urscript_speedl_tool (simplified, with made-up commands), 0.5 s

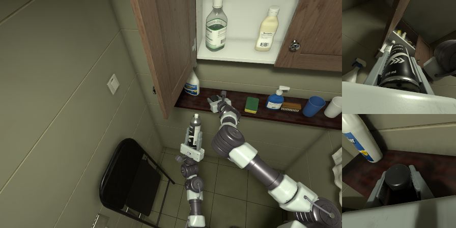R 147 924 782, -26 42 87, 96 0 28, 49. L 13 742 446, 17 -86 48, 79 -18 -59, 49. Camera 2020, -10 80 59, 99 13 0

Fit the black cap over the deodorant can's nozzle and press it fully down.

right: speedl(in_tool([0.076, -0.019, -0.058, 0.07, -0.02, 0.01]), a=5)
right: rq_move(143)
left: speedl(in_tool([0.000, 0.000, 0.000, 0.00, 0.00, 0.00]), a=5)
left: rq_move(157)
